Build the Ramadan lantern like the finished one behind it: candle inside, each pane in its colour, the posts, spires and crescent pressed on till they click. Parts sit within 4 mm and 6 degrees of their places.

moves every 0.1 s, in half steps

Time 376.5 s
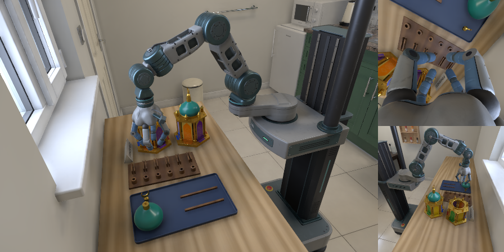C532 R457634439499600498400499504042t500470657i530500657m500530657r470500657e518542469

R494522390502476500500
R494520390500476500500
R494520390500478500500
R492520392500480502500
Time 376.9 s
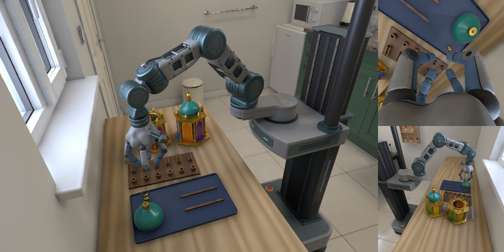C532 R456639415500600500401500486042t500470657i530500657m500530657r470500657e513550453

R492522390500482502500
R494526398500484500500
R496536410500488500500
R495538434500492502500
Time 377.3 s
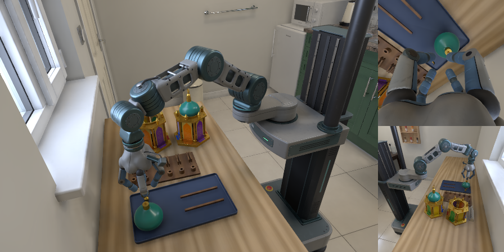C532 R455645393501600500403501475042t500470657i530500657m500530657r470500657e509562437

R497536464
R498528490
R500518500
R500508500
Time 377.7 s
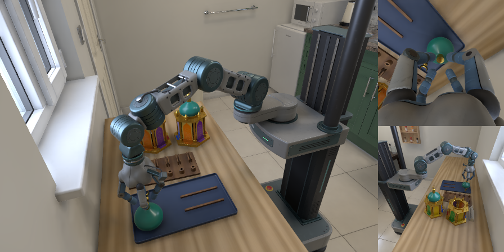C532 R455651388500600500404500473042t500470657i530500657m500530657r470500657e508566433

hold
R500500500
hold
hold
hold
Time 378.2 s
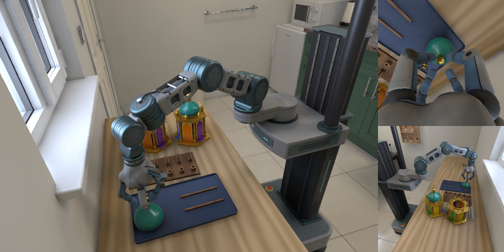C532 R455651388500600500404500473042t500470657i530500657m500530657r470500657e509566433

R500516502
R500532504
R500538504
R500532502
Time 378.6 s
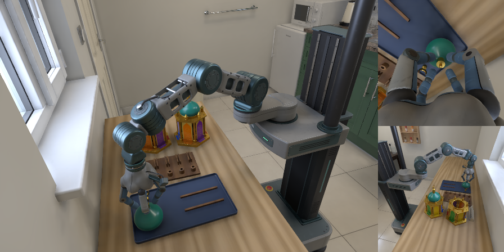C532 R455657389500600500404500473042t500470657i530500657m500530657r470500657e508568433

R500520500
hold
hold
Rt500504500i496500500m500495500r504500500
hold
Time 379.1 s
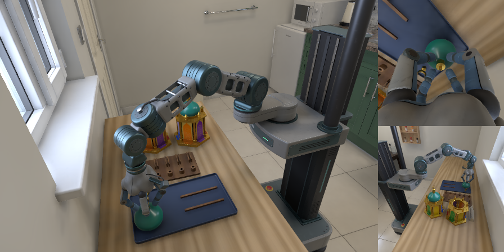C532 R455659389500600500404500473041t500470657i530500657m500530657r470500657e507569432

Rt500504500i496500500m500495500r504500500
Rt500504500i496500500m500495500r504500500
Rt500504500i496500500m500495500r504500500
Rt500504500i496500500m500495500r504500500
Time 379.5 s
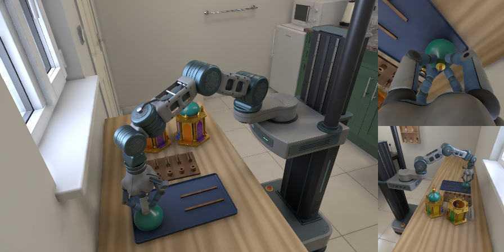C532 R455659389500600500404500473029t500476657i525500657m500524657r475500657e507569432

Rt500504500i496500500m500495500r504500500
Rt500504500i496500500m500495500r504500500
Rt500504500i496500500m500495500r504500500
Rt500504500i496500500m500495500r504500500
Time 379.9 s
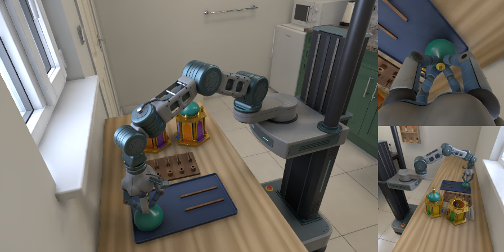C532 R455659389500600500404500473020t500480657i520500657m500519658r479500657e507569432

Rt500499500i496500500m500499500r504500500
Ri495500500m500500499r502500500
Rt500505498i494500497m500492496r506500497
Rt500513494i483500491m500480490r517500491
Rt500520490i474500483m500471483r527500483
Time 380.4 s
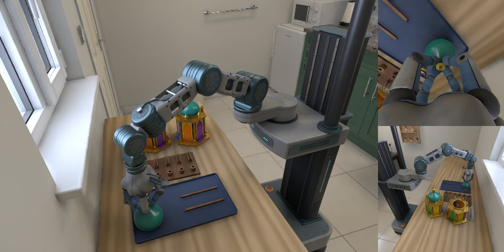C532 R455659389500600500404500473017t500481657i518500657m500517657r482500657e507569432

Rt500520489i472500482m500470481r529500482
hold
Rt500519490
Rr527500483
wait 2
R500486500
R500472500
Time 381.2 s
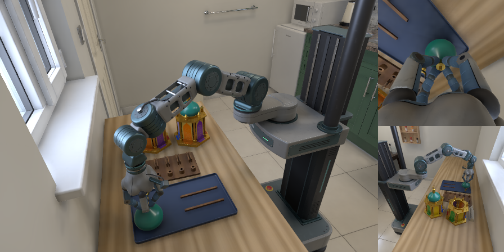C532 R455658389500600500404500473015t500482657i517500657m500516657r482500657e507569433

R500452502
R500438508e506478518
R497432532500506500500e505466534
R495436562500510498500
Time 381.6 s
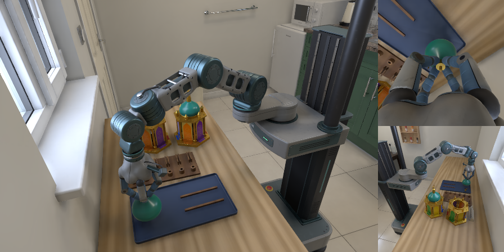C532 R455646391499600500403499475015t500482657i517500657m500516657r482500657e509563437

R494444584500512498500
R494452594500514500500
R492456598500518500500
R492456598500520498500
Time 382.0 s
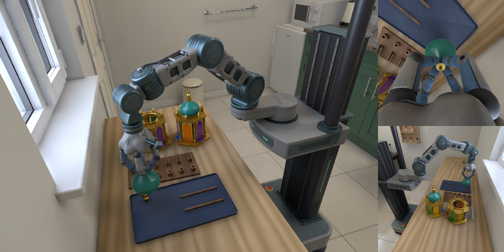C532 R453636411499600500401499485015t500482657i517500657m500516657r482500657e511552451

R492456598500520498500
R492456600502520498500
R492456600502522500500
R492458598500524500500
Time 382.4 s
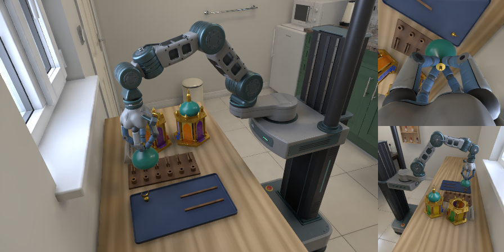C532 R451626432500600500400500501015t500482657i517500657m500516657r482500657e514545464

R492458598500524500500
R492458600500522498500i474501483
R492460600502522498500
R492464602502522500500
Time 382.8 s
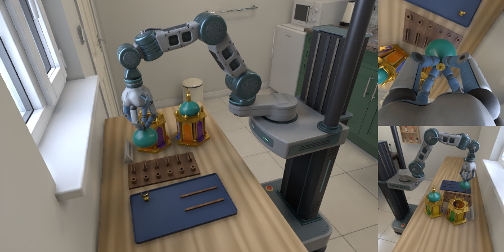C532 R449618453500600500402500518015t500482657i517500657m500516657r482500657e517541475

R492472604500522500500
R492478606500522500500
R492486606500520500500
R492492606500518500500
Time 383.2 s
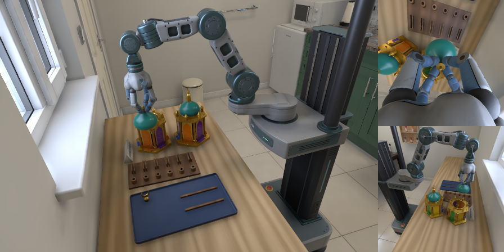C532 R447613475500600500406500533015t500482657i517500657m500516657r482500657e518540486

R492498606502516500500
R490502604502514500500
R492512592500512500500
R495524578500510500500i474501484m500470480r527501483
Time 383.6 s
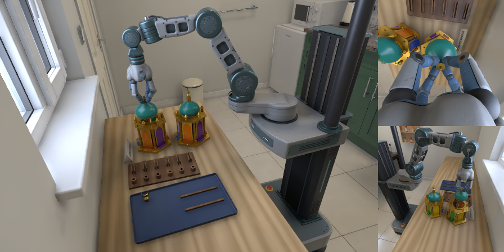C532 R445614497500600500410500543015t500482657i517500657m500516657r482500657e517541495

R495528548
R498528518
R500520504
R502510500
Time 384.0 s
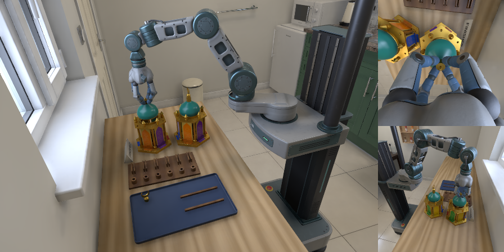C532 R444620504500600500411500545015t500482657i517500657m500516657r482500657e515542498

R500504500
hold
hold
hold
hold
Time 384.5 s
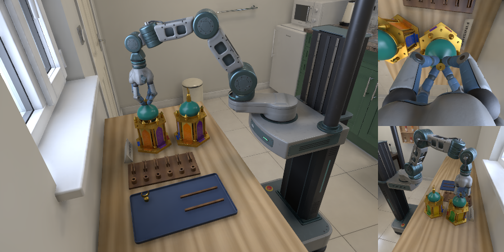C532 R444620504500600500411500545015t500482657i517500657m500516657r482500657e515542498

R502500500
R502506502
R500510502
R500510500
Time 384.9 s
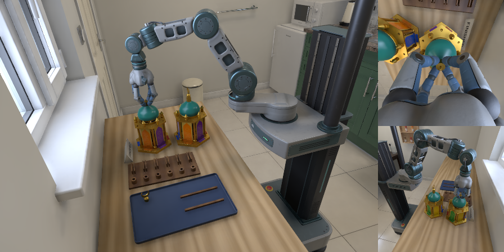C532 R445622504500600500411500545015t500482657i517500657m500516657r482500657e515542498

R500510500t500519489i475501484r527501483
R500510500
R500510500
R500508500
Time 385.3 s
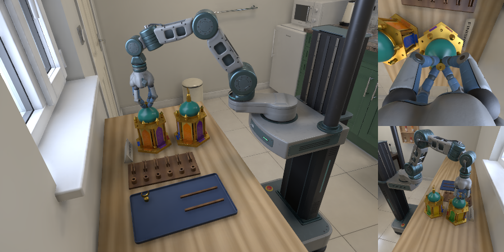C532 R445624504500600500411500545015t500482656i517500657m500516657r482500657e515542498

R502506500i475501485r527501484
R502504500i475501485r527501484
R500506500i475501485r527501484
R500508500i475501485r527501484
R500500500i475501485r527501484
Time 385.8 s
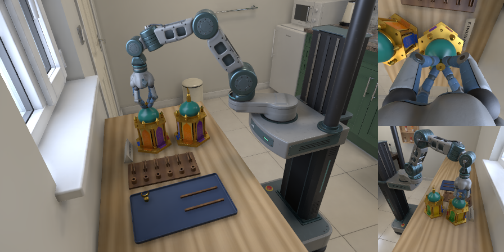C532 R445624504499600500411499545015t500482656i517500657m500516657r483500657e515542498

Ri475501485r527501484
Ri475501485r527501484
Ri475501485r527501484
Ri475501485r527501484
Ri475501485m501469480r527501484
Rt500512494i484501491m500481489r517501491
Rt500502499i497500499m500497499r503500499
Rt500498500i502500500m500502500r498500500
Rt500496500i504500500m500504500r496500500
Rt500492500i509500500m500510500r492500500
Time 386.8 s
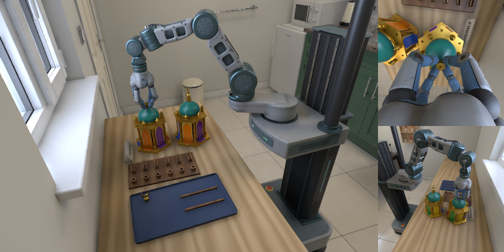C532 R445624504500600500411500545020t500479657i519500657m500519658r480500657e515542498

Rt500488500i513500500m500514499r488500500
Rt500492500i510500500m500511500r491500500
Ri505500500m500506500
hold
